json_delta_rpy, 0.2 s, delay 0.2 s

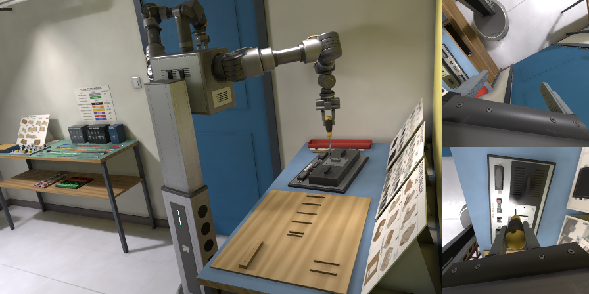R 503 -432 246, -1 0 -100, 46 -89 0, 31. L 430 290 626, 0 0 -100, 44 90 0, 110. Base. Camera -1083 -1264 738, 67 68 -30, 67 -73 -15

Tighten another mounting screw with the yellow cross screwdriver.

{"right": {"position": {"x": -1.1, "y": 0.1, "z": -0.8}, "rotation": {"roll": 0.2, "pitch": 0.0, "yaw": 23.1}, "grip": 0.16}}
